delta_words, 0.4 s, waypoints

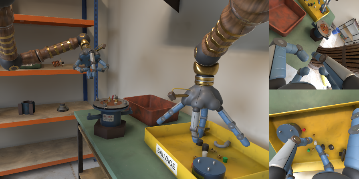R 229 307 675, 0 100 0, 53 0 85, 22, tips 0 -21 179, 146 0 158, 0 21 179, -146 0 158. L -213 182 1137, 35 65 -68, 29 -76 -58, 14, tips 0 0 178, 34 0 132, 0 -34 132, -34 0 132. Base. Camera 401, 1 22 98, 100 -4 0

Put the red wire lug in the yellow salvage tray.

R right 0 tipaway 0 open 57t500460508i500500500m500542508r500500500 L right 0 close 1t500499500i500500500m500500500r500500500
